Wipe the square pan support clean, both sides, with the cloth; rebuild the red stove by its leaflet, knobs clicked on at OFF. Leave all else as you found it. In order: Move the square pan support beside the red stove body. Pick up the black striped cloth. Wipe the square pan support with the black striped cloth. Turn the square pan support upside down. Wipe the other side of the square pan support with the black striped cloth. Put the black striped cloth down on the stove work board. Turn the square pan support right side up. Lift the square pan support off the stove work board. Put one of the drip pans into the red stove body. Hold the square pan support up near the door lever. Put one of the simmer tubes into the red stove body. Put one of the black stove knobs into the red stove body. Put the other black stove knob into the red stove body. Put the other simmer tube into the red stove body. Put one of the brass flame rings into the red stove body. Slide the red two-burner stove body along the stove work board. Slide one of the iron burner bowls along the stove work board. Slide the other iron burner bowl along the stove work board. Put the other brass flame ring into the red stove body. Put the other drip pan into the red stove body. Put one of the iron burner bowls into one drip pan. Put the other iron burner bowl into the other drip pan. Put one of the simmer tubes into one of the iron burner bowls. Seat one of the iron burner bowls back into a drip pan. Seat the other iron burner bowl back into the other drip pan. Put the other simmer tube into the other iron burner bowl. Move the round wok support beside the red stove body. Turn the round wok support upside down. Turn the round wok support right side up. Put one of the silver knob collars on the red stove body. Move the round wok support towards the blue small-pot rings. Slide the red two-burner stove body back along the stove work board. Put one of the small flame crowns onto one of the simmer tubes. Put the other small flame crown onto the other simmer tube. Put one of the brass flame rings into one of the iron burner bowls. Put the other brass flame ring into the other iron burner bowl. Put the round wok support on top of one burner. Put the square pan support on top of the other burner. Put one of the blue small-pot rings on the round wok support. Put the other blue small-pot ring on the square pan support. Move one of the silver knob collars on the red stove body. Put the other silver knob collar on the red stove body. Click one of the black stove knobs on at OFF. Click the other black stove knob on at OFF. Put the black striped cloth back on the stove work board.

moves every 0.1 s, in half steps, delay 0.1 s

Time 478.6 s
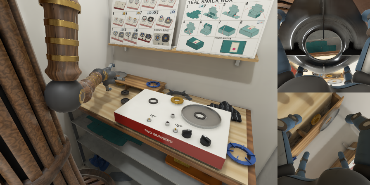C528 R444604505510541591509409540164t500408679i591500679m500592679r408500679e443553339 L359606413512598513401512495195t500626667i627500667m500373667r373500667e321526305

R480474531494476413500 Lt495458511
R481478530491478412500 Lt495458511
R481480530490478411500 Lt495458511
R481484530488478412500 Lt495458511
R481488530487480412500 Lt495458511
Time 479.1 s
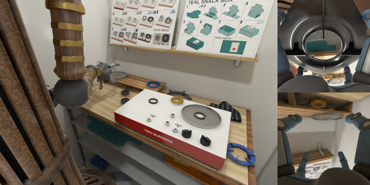C528 R439597514521535591430440539164t500408679i591500679m500592679r408500679e445555348 L359606413512598513401513495195t500626667i627500667m500373667r373500667e321526305

R479490529483482414500 Lt495458511
R480494531481484415500 Lt495458511
R480500531479486414500 Lt495458511
R480502531476486413500 Lt495458511
R481502528477486420500 Lt495458511
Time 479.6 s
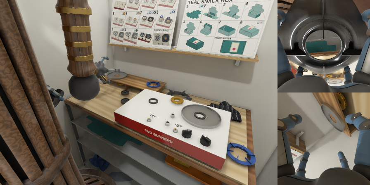C528 R434596522533529590406519528164t500408679i591500679m500592679r408500679e449556362 L359606413512598513401512495195t500626667i627500667m500373667r373500667e321526305

R485504523480490430500 Lt495458511
R488504515485492445500 Lt495458511
R492500511491494464500 Lt495458511
R496500505495496482500 Lt495458511
R500498500497500495500 Lt495458511
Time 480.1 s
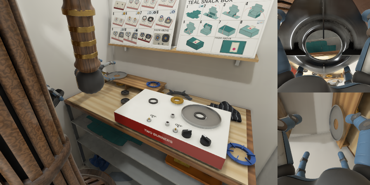C528 R431596528539522589428568515164t500408679i591500679m500592679r408500679e450556375 L359606413512598513401513495195t500626667i627500667m500373667r373500667e321526305

Lt495458511
Lt495458511
Lt495458511
Lt495458511
Lt495458511
Lt495458511
Lt495458511
R501498497 Lt495458511
Lt495458511
Lt495458511
Rt500501500r501500500 Lt495458511
Rt500518506i493501504m500493504r507500504 Lt495458511
Rt500550509i479502508m500474510r527502510 Lt495458511
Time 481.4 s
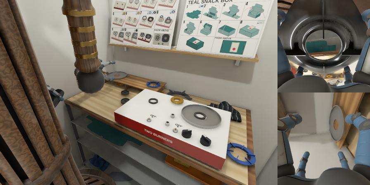C528 R431596528540523589429569514163t500409679i591500679m500592679r408500679e451556376 L359606413512598513401513495195t500626667i627500667m500373667r373500667e321526305

Rt500578501i456504511m500454511r546503511 Lt495458511
Rt500591481i448504506m499447505r553503505 Lt495458511
Rt500569473i461503502m499467502r533502502 Lt495458511
Rt500538478i477502499m500487500r515501500 Lt495458511
Rt500512491i493501500m500493500r507500500 Lt495458511
